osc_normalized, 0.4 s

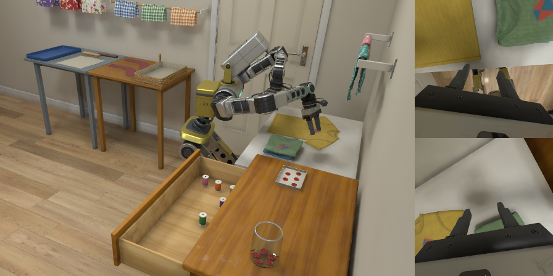R 524 -200 908, 37 -20 -91, -46 -89 1, 59. L 301 -14 911, 0 0 -100, -47 -88 0, 61. Base. Camera 332 -1829 1644, -19 87 -46, 97 24 5

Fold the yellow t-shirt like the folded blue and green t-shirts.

[0.001, -0.005, -0.001, 0.000, 0.000, 0.000, -0.08, 0.000, 0.000, 0.000, 0.000, 0.000, 0.000, -0.11, 0.044, 0.008, 0.291]
